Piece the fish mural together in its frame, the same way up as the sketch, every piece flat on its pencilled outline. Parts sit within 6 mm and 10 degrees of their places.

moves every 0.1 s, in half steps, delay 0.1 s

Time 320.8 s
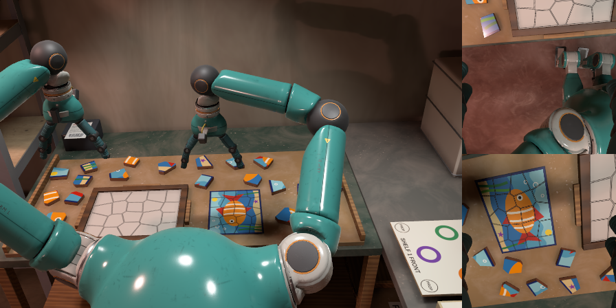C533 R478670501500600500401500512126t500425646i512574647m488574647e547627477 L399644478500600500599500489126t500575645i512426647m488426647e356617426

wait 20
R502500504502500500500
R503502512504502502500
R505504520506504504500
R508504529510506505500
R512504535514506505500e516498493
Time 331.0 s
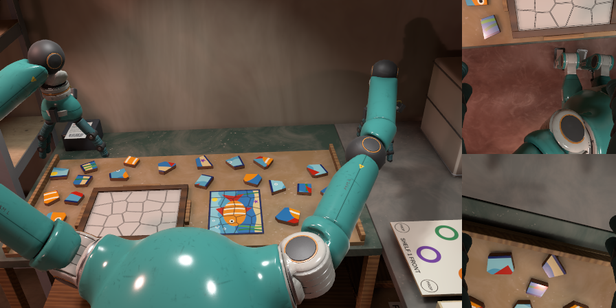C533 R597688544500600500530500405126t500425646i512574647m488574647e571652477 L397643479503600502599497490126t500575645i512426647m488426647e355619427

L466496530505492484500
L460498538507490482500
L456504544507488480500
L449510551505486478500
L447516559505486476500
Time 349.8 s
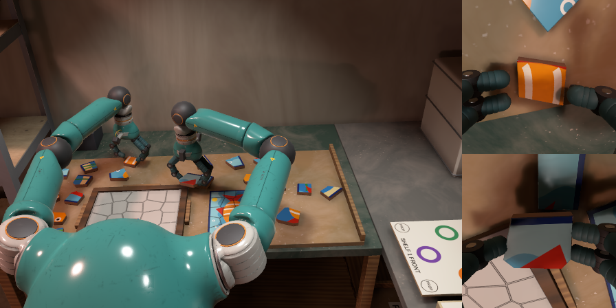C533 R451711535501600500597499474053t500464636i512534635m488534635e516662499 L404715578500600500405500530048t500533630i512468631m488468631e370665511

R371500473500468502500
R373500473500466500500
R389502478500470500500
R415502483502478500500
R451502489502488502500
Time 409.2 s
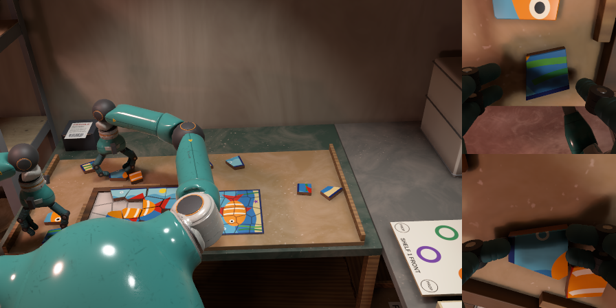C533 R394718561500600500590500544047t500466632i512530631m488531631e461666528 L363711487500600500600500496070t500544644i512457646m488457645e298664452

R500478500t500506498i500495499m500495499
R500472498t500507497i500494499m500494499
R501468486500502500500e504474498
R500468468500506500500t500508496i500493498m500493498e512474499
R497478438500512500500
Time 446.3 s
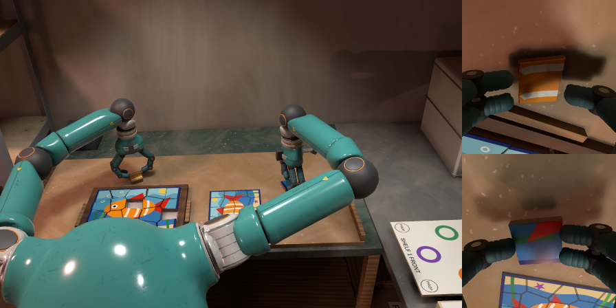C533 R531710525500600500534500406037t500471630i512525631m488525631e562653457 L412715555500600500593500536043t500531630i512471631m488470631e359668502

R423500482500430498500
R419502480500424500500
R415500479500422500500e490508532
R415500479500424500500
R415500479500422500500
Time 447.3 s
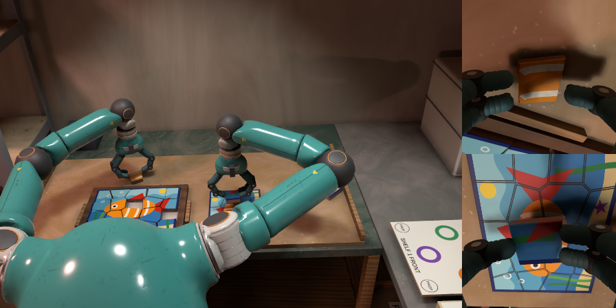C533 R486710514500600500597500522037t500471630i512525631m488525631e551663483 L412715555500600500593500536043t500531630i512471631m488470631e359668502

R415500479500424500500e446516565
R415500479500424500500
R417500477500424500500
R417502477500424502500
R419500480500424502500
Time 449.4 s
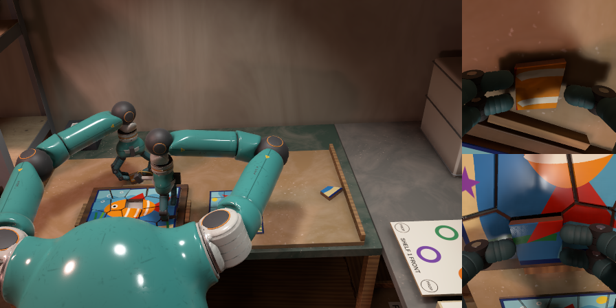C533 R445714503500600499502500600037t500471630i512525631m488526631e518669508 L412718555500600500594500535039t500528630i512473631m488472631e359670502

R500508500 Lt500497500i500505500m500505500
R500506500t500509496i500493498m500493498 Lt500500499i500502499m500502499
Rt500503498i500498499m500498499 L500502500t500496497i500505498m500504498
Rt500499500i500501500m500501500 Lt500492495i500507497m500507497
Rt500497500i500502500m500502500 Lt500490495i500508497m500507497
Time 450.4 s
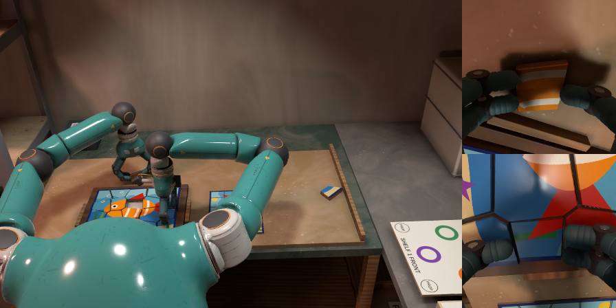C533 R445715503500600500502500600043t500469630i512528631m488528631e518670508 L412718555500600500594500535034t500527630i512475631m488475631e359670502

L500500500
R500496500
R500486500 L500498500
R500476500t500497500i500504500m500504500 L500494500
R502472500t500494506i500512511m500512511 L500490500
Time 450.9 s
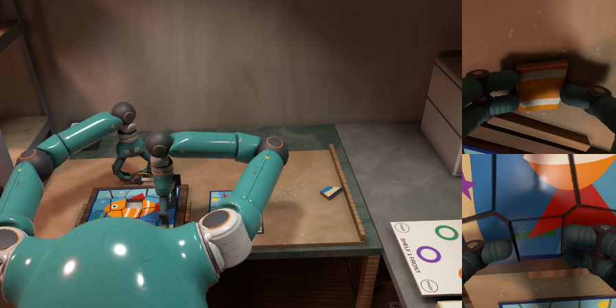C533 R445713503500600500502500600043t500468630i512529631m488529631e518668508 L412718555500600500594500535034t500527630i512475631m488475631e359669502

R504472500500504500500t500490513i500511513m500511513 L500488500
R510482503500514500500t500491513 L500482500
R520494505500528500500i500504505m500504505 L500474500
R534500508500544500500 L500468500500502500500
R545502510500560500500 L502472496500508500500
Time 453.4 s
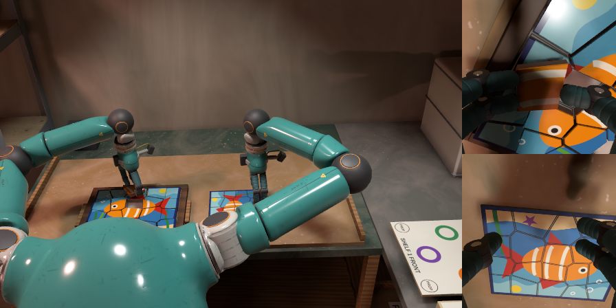C533 R511708518499600500499500400071t500456644i512543645m488543645e561654461 L417710526500600500543500410034t500527630i512475631m488475631e347665499

R559500513500578500500 L506500472500544500500
R559500513500578500500 L506498470500542500500
R559500513500578500500 L506498472500538498500
R557500511500578500500 L503500478500532498500
R557498513500578500500 L503500484500524500500
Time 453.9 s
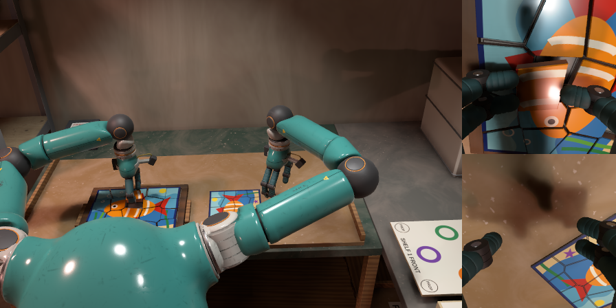C533 R528709522500600500431500428071t500456644i512543645m488543645e562652455 L418710518500600500505500400034t500527630i512475631m488475631e346666499

R557500513500578500500 L503500490500514500500
R557500513500578500500 L502500496498506500500
R557500511500578500500
R557500513500578502500 L500500500500500500500
R559500513502578502500
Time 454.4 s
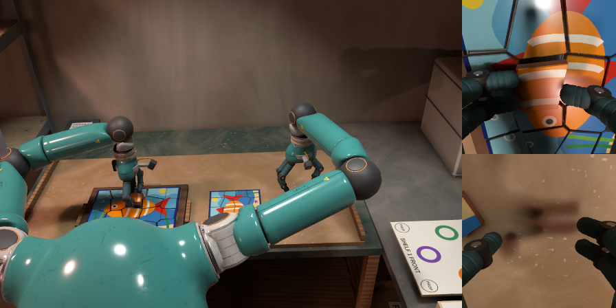C533 R544708525500600500400500495071t500456644i512543645m488543645e562651453 L418710516500600500495500400034t500527630i512475631m488475631e346666499

R557500513500578500500
R555500511500576500500
R551500511500568500500
R543500510500558500500
R530508508500542500500
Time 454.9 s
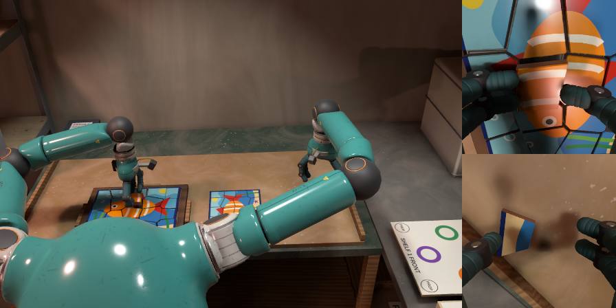C533 R559708529499600500420500561071t500456644i512543645m488543645e562652455 L418710516500600500495500400034t500527630i512475631m488475631e346666499

R520514503500526498500
R510516501500512498500
R502516500
hold
R500502500500500500500
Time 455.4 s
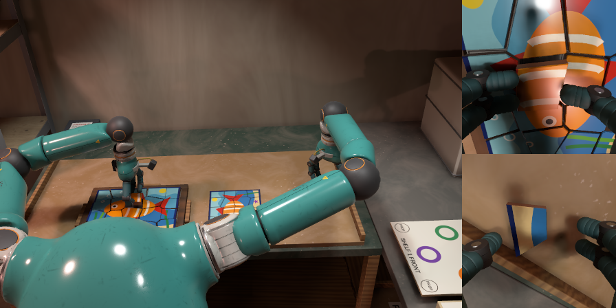C533 R562712530500600500432501574070t500456644i512543645m488543645e562653455 L418710516500600500495500400034t500527630i512475631m488475631e346666499

hold
hold
R500512500 L498504498
R500522500 L496510498500498500500
R500520500 L498514500500496500500
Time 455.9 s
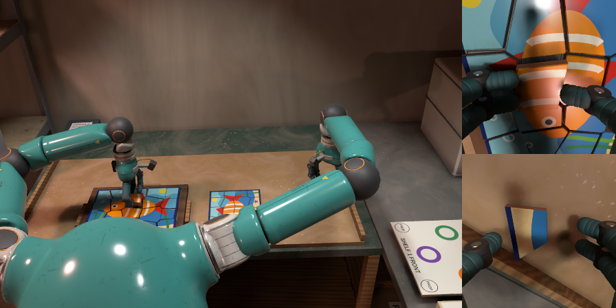C533 R563715530500600500433500574070t500456644i512543645m488543645e562653455 L418711516500600500496500400034t500527630i512475631m488475631e345667499

R498514500 L500514500
R498510504 L500512500
R496504506 L500512500
R494500508 L500508500
R491498510 L500506498t500491496i500507498m500506498
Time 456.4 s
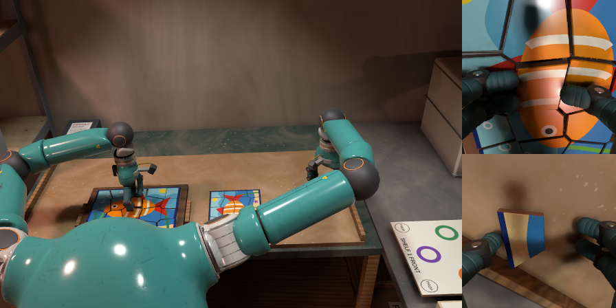C533 R562717531500600500432501574071t500455644i512543645m488543645e562654456 L418714516500600500497500400034t500527630i512475631m488475631e345668499

R491500510 Lt500497498i500502499m500502499
R494500508 L498500500t500501500i500499500m500499500
Lt500503500i500498500m500498500
R500496498t500501500 L500494500i500497500m500497500
R502486498 L500478500t500502500
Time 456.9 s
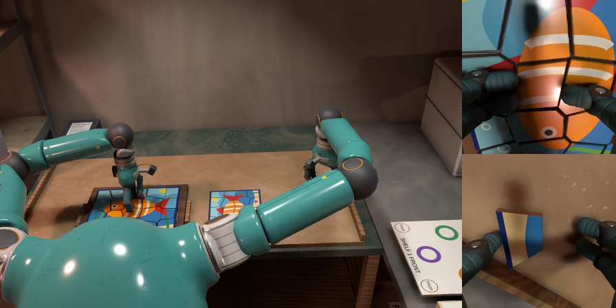C533 R560716532500600500433501574071t500456644i512543645m488543645e562654457 L418714516500600500497500400038t500529630i512474631m488474631e345668499

R502478498 L500460500t500502500i500496500m500496500
R500484498 L498436500t500507504i500489508m500489508e502442494
R502494496t500503496i500496494m500496494 L494418500t500510510i500491510m500491510e499426490
R506498492t500508491i500488485m500488485 L480418499t500510511e489426481
R509502490t500511486i500488487m500488487 L460430496i500495505m500495505e469442474
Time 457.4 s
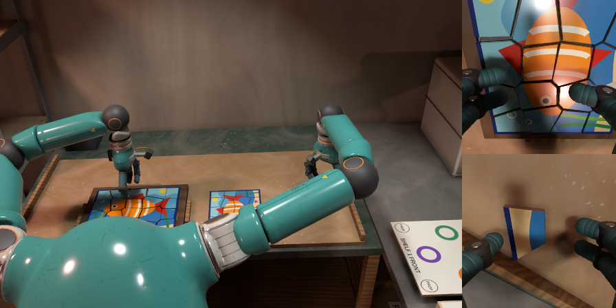C533 R561713531500600500432500574060t500460641i512537639m488537639e562653456 L416696516500600500497500400059t500539639i512463640m488463640e344654496

R509506490t500510491i500498498m500498498 L432456492e444474469
R506508492t500503500i500501502m500501502 L410480489t500502501e424494462
R502510496t500494505i500499498m500499498 L395496486t500500499e411504451
R502510498t500497499 L389500486t500500499
Rt500502494 L385500486
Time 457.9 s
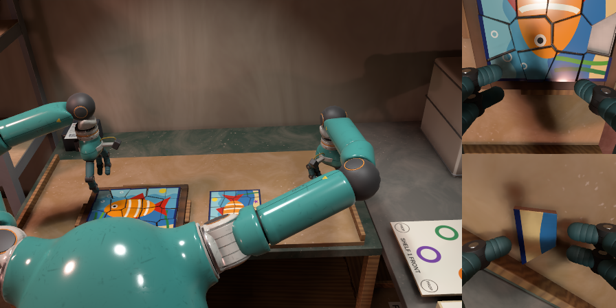C533 R563715529500600500432500574049t500464635i512531632m488531632e562653455 L390690512501600500497500400066t500542642i512459643m488459642e323651484

Rt500504496i500502500m500502500 L387500486
Rt500506495i500497498m500497498 L399500486
Rt500501499i500499499m500499499 L414500489e445498435
Ri500498499m500498499 L438500493500500502500
Rt500499501 L462500496
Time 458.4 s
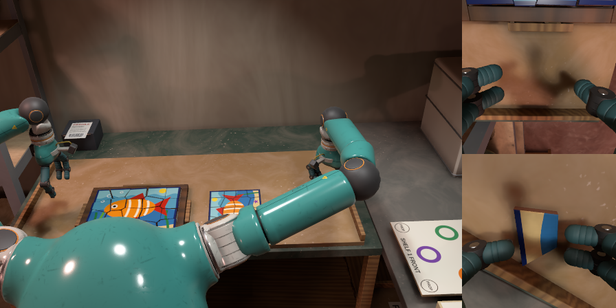C533 R563715529500600500432500574043t500469629i512529630m488529630e562652455 L365690509500600500497500400066t500542641i512459643m488459642e306652466

L482500499
hold
L500500500
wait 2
R502510500500502500500
R502518498500504500500
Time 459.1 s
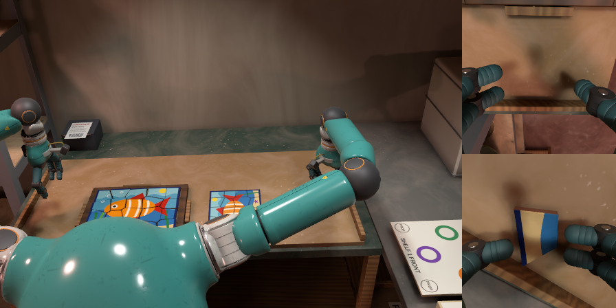C533 R563716529500600500433500574043t500469630i512529630m488529630e562653455 L363690509500600500497500400066t500542641i512459643m488459642e305652465

R502518496
R500514498t500505500i500496500m500496500
R500508500t500506500i500495500
R500504500m500495501
Rt500503500i500495501m500496501
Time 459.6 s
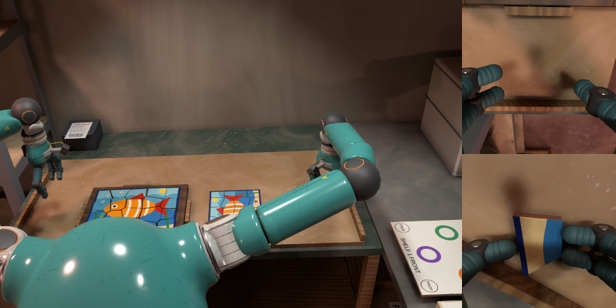C533 R563719529500600500434500575035t500474630i512526630m488526630e562653455 L363690509500600500497500400066t500542641i512459643m488459642e305652465

Rt500498500i500500501m500501500
Rt500501498i500498499m500498499
hold
R500500500t500503499i500497499m500496499
R500498500m500497499
R500496500t500504499i500496499
R500494500m500496499
R500492500t500505498i500496499
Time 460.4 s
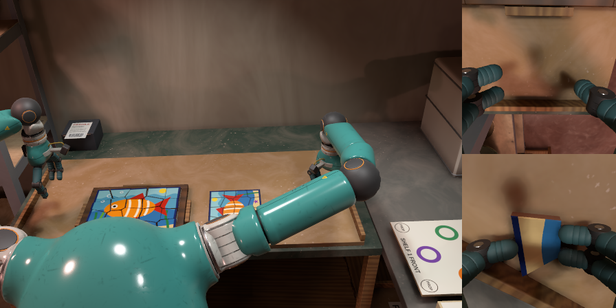C533 R563719529500600500434500575034t500473630i512524630m488524630e562653455 L363690509500600500497500400066t500542641i512459643m488459642e305652465

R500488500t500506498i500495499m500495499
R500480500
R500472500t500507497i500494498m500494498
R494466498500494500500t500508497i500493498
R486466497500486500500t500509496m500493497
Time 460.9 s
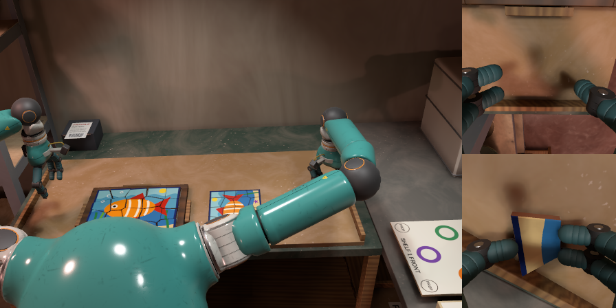C533 R563714529500600500433500575034t500473630i512524631m488524631e562652454 L363690509500600500497500400066t500542641i512459643m488459642e305652465

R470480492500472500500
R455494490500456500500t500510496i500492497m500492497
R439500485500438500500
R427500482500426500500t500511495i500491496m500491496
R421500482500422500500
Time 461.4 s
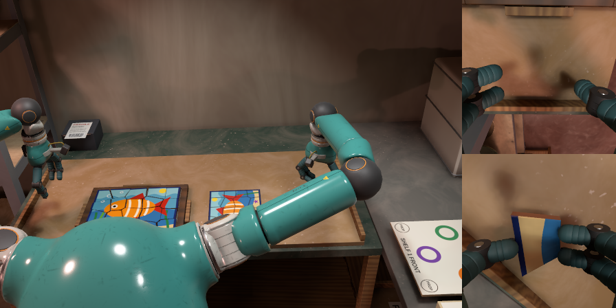C533 R551710526500600500409500541033t500473630i512524631m488524631e562650452 L363690509500600500497500400066t500542641i512459643m488459642e305652465

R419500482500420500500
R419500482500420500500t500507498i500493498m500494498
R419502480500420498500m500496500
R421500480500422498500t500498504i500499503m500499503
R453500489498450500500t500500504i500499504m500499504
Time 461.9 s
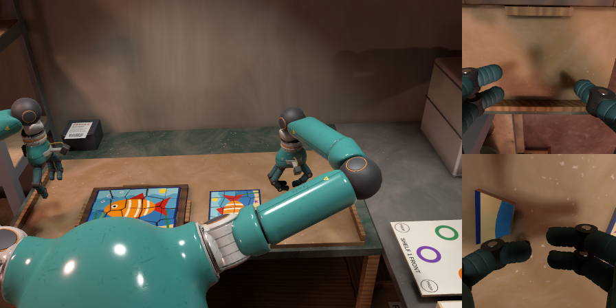C533 R529710520501600501406501466010t500486626i512513627m488513627e562650454 L363690509500600500497500400066t500542641i512459643m488459642e305652465

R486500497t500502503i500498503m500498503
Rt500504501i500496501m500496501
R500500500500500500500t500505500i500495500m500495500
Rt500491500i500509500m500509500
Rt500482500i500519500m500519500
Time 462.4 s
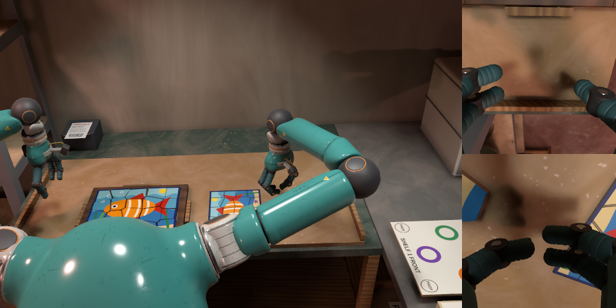C533 R525710519501600500412500452005t500488629i512510631m488510631e562651455 L363690509500600500497500400066t500542641i512459643m488459642e305652465

R500498500t500483500
hold
R500498500
hold
hold
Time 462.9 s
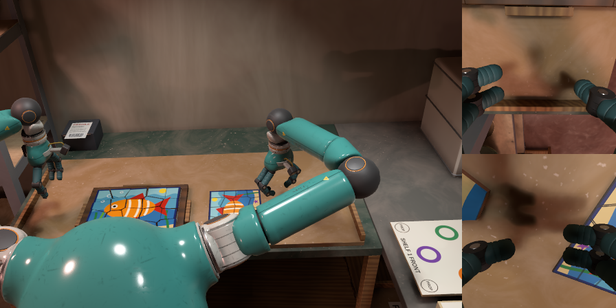C533 R525710519501600500412500452042t500470629i512529631m488529631e562651455 L363690509500600500497500400066t500542641i512459643m488459642e305652465

hold
hold
R502500500500498500500
R504500500500492500500
R506500500500478500500
R510500501500464500500
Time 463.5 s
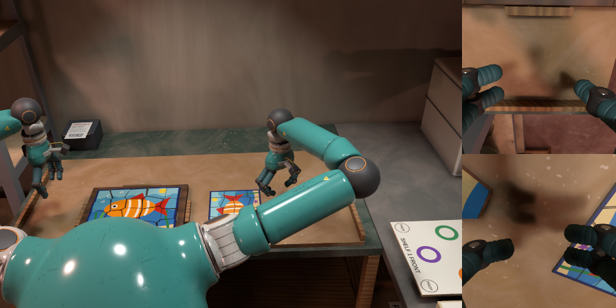C533 R525710519500600500416500445042t500470629i512529631m488529631e562651454 L363690509500600500497500400066t500542641i512459643m488459642e305652465

R516500503500448500500
R520500503500434500500
R520500503500426498500
R520500501500422498500
R522500503500420498500
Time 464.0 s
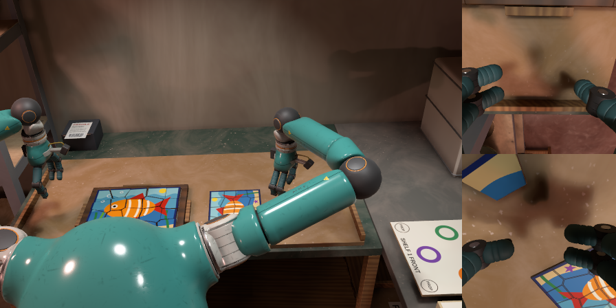C533 R530710520500600500464500407042t500470629i512529631m488529631e562650452 L363690509500600500497500400066t500542641i512459643m488459642e305652465

R524500503500422498500
R524500501500420498500
R522500501500420498500
R522500503500420498500
R524500503500422498500
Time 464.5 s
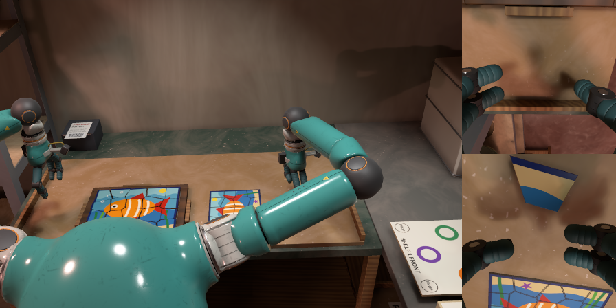C533 R537710521500600500539500408042t500470629i512529631m488529631e562648451 L363690509500600500497500400066t500542641i512459643m488459642e305652465

R524500503500422498500
R522500501500420498500
R522500501500420498500
R522500503500422500500
R520500503500430500500e502504498
